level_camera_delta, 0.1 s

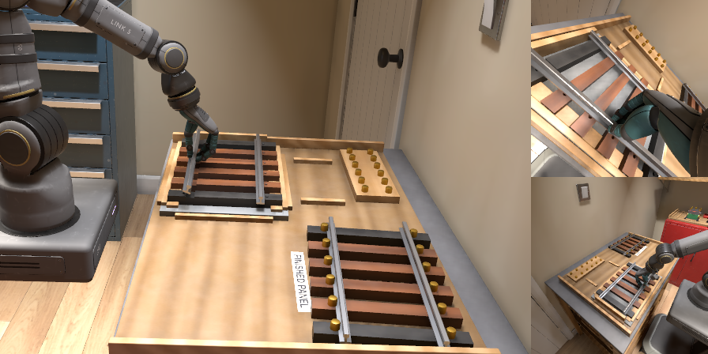R -120 501 1200, -27 96 4, 96 27 2, 4, tips 13 32 105, 17 48 105, 4 49 105. Base. Camera 578, 2 41 91, 100 -6 0

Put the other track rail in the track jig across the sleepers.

R501508503502501499496t501512495i500492497m500497499 B500500500
